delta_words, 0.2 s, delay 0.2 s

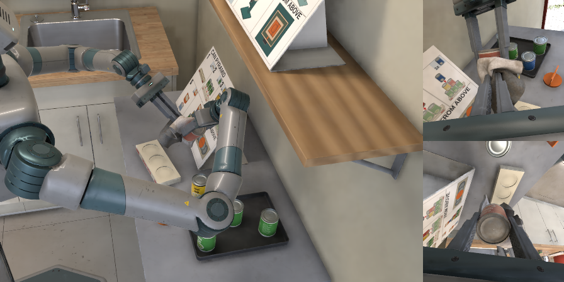R 0 999 1208, -43 78 44, -84 -17 -52, 58. L -48 989 1241, 72 56 -41, -57 14 -81, 9. Base. Camera 1225, 4 65 76, 100 -6 0

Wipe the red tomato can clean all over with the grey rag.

R right 1 up 1 near 2 tipnear 5 cw 10 tipleft 6 close 10 L right 16 up 20 near 16 tipaway 2 ccw 1 tipleft 3 close 3 B500500500
